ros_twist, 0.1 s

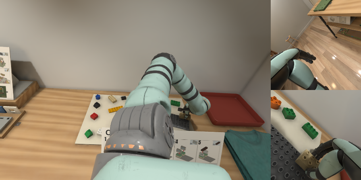R -249 -658 845, -1 0 -100, -16 -99 0, 27, tips 13 20 104, 20 59 106, 5 59 106. L 305 152 921, -5 0 -100, -100 0 5, 81, tips 13 10 103, 18 -89 104, 3 -89 105. Base. Head -84 38. Camera 33 -88 1446, 4 -78 -62, -99 -11 6

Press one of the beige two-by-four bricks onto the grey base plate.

right_twist: {linear: {x: 0.010, y: 0.000, z: 0.009}, angular: {x: 0.00, y: 0.00, z: 0.00}}
right_gripper: {position: 0.012}
right_thumb: {thumb_x: 0.000, thumb_y: 0.000, thumb_z: 0.000}
right_index: {index_x: 0.000, index_y: 0.000, index_z: 0.000}
right_middle: {middle_x: 0.000, middle_y: 0.000, middle_z: 0.000}
left_twist: {linear: {x: 0.000, y: 0.000, z: 0.000}, angular: {x: 0.00, y: 0.00, z: 0.00}}
left_gripper: {position: 0.081}
left_thumb: {thumb_x: 0.000, thumb_y: 0.000, thumb_z: 0.000}
left_index: {index_x: 0.000, index_y: 0.000, index_z: 0.000}
left_middle: {middle_x: 0.000, middle_y: 0.000, middle_z: 0.000}
cmd_vel: {linear: {x: 0.000, y: 0.000}, angular: {z: 0.00}}
head: {pan: 0.00, tilt: 0.00}
